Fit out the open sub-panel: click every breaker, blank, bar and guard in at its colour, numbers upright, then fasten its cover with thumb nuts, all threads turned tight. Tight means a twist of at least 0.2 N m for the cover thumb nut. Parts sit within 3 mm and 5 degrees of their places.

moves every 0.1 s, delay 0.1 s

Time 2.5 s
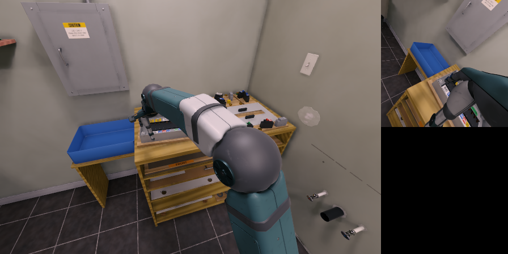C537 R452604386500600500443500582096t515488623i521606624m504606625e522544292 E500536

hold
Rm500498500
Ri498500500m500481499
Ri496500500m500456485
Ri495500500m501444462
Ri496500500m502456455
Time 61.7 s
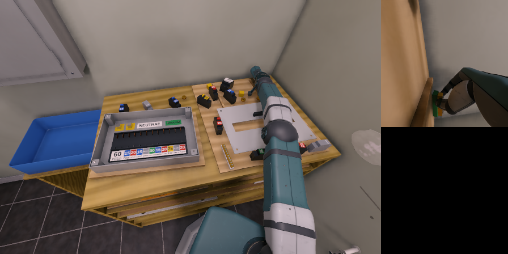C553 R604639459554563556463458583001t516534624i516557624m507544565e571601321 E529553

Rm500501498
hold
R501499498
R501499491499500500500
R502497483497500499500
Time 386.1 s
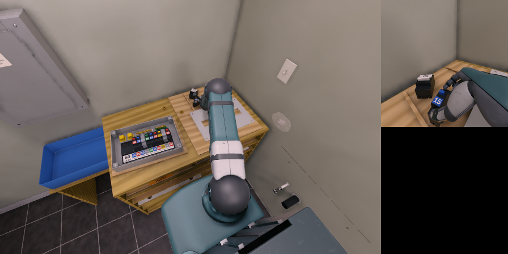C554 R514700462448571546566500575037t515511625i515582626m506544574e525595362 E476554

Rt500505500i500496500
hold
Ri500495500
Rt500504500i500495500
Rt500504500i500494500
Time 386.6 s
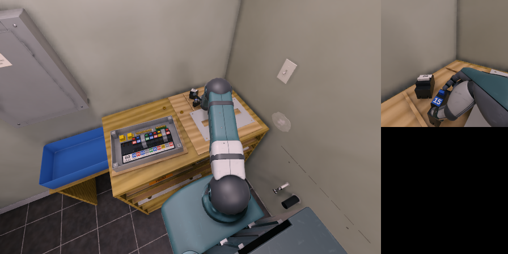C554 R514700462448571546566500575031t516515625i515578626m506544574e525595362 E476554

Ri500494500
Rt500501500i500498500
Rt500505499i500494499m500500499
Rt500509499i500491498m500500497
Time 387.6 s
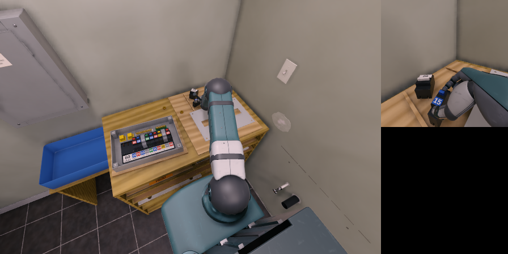C554 R514700462448571546566500575026t515518624i515574626m506544569e525595362 E476554

R500502500499499499500m500500497
R499505501498498497500
R498506502494493491500
R497505503487487484500m500500497
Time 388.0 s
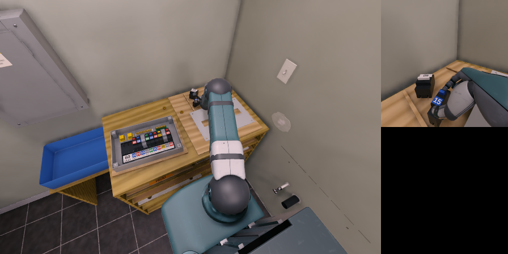C554 R514701463449574544565499576026t516518624i515574625m506544566e525595362 E476554

R496504504484481478500
R495504504485477476500
R495504503488478479500t496511498m500501499
R496505501492482485500
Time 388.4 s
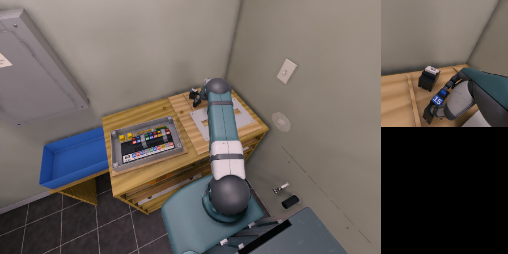C554 R514700464466593516541499591027t518517624i515574625m506544563e525594362 E476554

R497504500495488490500t498506499i501494499
R498501499t501500500i501500500m500499500
R498500499t500498500i500502500
Rt501497500i500503500
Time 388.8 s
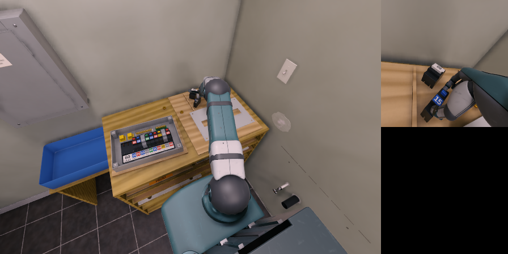C554 R513700463476597507528500596028t518517624i515575625m506545563e524596362 E476554

R499500499501503503500
R501500498503509508500t500499500
R503500498505514511500
R503500498506515513500
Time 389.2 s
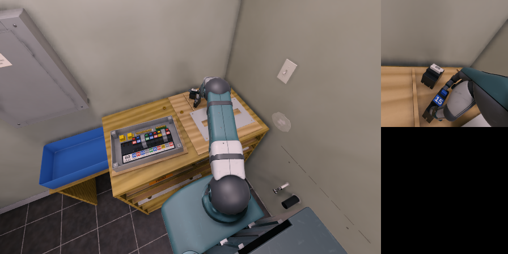C554 R513700463470595512536500593032t519514624i515578625m506544563e524595362 E476554

R502500498504512510500t496506500i500495500m500500511
R501500499502506505500
Rt497505500i500495500
Rt500501500i501498500
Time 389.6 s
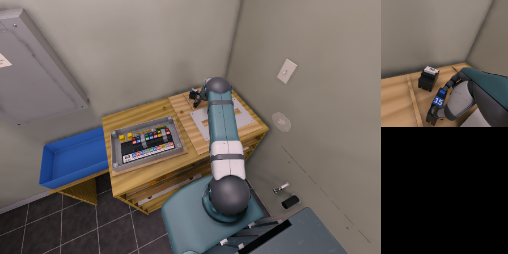C554 R514700463461590522548500588027t516517624i515575625m506543572e525593361 E476554

Rt501505499i501494499m500500499
Rt501509499i501490499m500500497
R500497500t501510498i501489498
R500490500t501511499i501489498m500500497
R500484500i501489498m500500497
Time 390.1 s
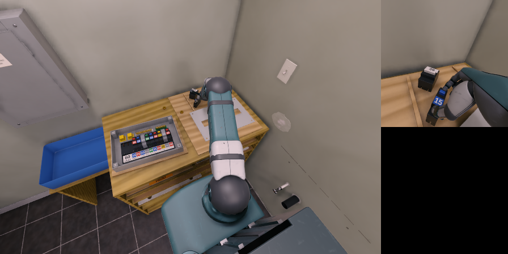C554 R514700463461590521548500588026t516518624i515574626m506544571e525593361 E476554

R500481500m500500497
R500485499t501512498m500500497
R500491500
Rm500500497
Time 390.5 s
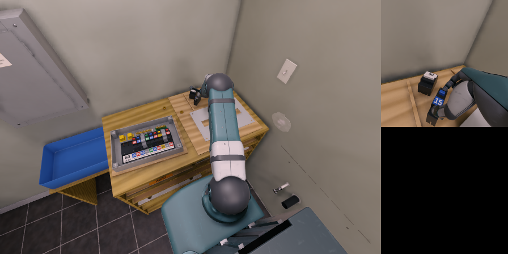C554 R514694463461590522548500588026t516518625i515574625m506544568e525588360 E476554

R500499500500500500500
hold
R499495499m500501498
R497487497
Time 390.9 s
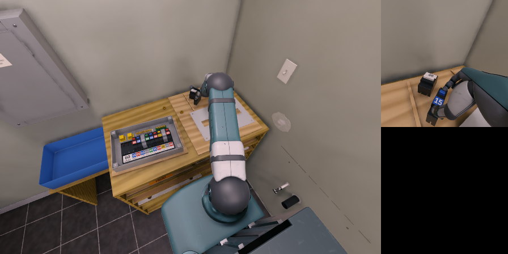C554 R514693462461590521548500588026t516518624i515574625m506544565e525587359 E476554

R487479489500498500500
R474473476500495500500
R461473465500493500500
R453479457500492500500
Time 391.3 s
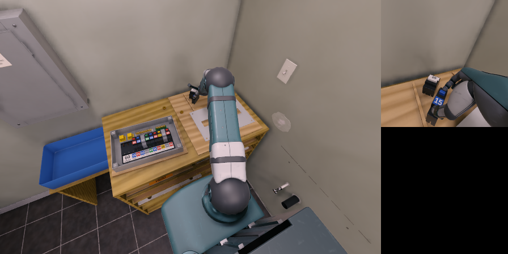C554 R508685457460590520545500589026t516518624i515574625m506545564e523579356 E476554

R449484454499491500500
R447486453499490500500
R446487452499489500500
R446487452499489500500
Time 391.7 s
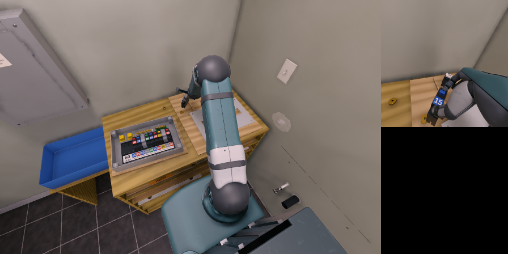C554 R491678441459590516536500593026t516518624i515574625m506545564e515565346 E476554

R446487453499488500500
R445487453500488500500
R445487452500487500500
R445487452499487500500
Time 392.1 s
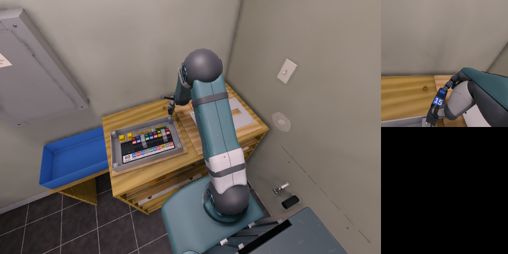C554 R467672419457590508518500598026t516518624i515574625m506545564e506556336 E476554

R445487452499487500500
R445487452499486500500t502511498m500500499
R445486451500486500500
R445486451500486501500
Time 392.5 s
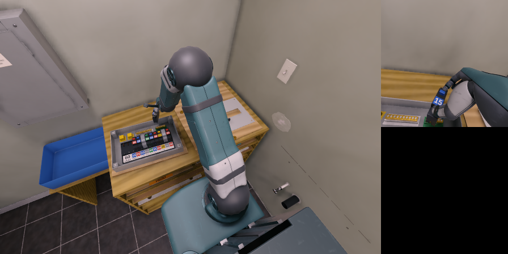C554 R446666399456590500499500600026t516518624i515574625m506545563e499550326 E476554

R444489451499486501500
R444493451499486500500
R448506454500486500500
R455526460500488500500
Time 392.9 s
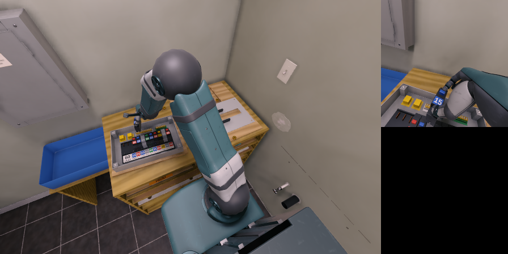C554 R427662382457590492481500598026t517518624i515574625m506545563e493547317 E476554

R467545470499492500500
R480556484499496501500
R492552493500498501500
R498537497
